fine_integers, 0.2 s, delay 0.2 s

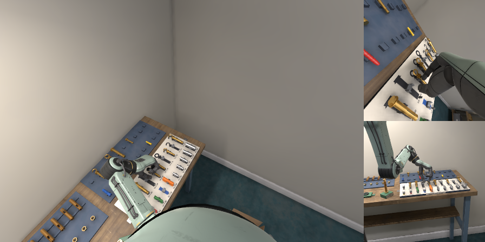R 426 274 54, -8 -34 -94, 97 -25 0, 5, tips 20 39 149, 21 73 149, 8 52 90, -13 49 79. Base. Camera 105 22 911, 63 18 -76, 27 -96 0
42643,27446,5389,22875,17746,-4081,472,1960,3871,14852,2109,7317,14946,838,5189,8957,-1334,4856,7941,0,0,0

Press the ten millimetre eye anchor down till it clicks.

42594,26925,3606,22898,17767,-4117,557,1991,3854,14855,2045,7418,15064,835,5193,8972,-1338,4818,7919,4,-1,0
